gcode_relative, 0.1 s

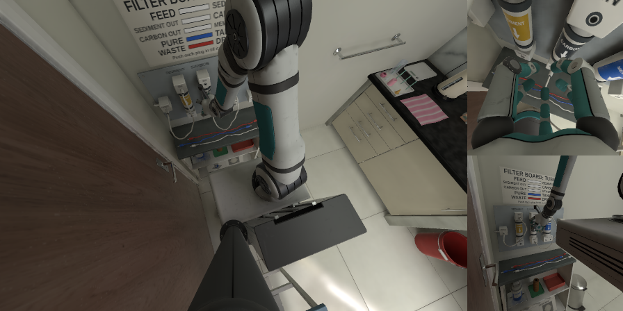R 570 129 326, 70 18 -69, -29 -82 -50, 41, tips 0 -28 147, 27 -9 146, 17 23 147, -17 23 146, -27 -9 147. Base. Camera -5 170 1013, 34 -12 -93, -31 -95 0

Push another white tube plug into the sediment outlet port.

G91 G1 X-2.2 Y4.6 Z-17.4 A-1.2 B0.4 C3.7 S41.5
